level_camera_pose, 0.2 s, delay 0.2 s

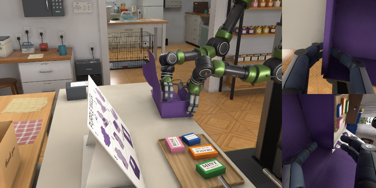R 120 465 1119, -5 46 -89, 11 -88 -46, 56, tips 0 -38 146, 12 35 147, -12 36 146. L 226 512 1112, -16 98 -13, -12 11 99, 5, tips 0 10 141, 12 -12 147, -12 -12 146. Base. Camera 545, 0 36 93, 100 1 0
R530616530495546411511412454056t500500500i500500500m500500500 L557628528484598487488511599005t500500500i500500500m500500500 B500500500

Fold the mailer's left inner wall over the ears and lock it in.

R530618531495546411511412454056i500501500m500501500 L557629528484598487488512599000t500495498i500505498m500506498
